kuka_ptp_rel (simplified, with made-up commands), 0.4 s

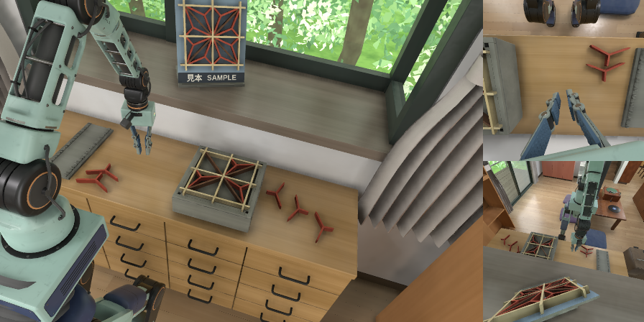R joints 1 39 4 110 -6 31 -10, 490 15 132, 0 0 -100, -28 96 0, 18. Torso joints 285. Base. Camera -269 -451 934, 71 11 -69, 26 -96 12

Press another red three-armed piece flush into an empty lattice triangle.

PTP_REL {A1 -13.90, A2 0.75, A3 -2.66, A4 1.14, A5 3.23, A6 -2.00, A7 17.26}
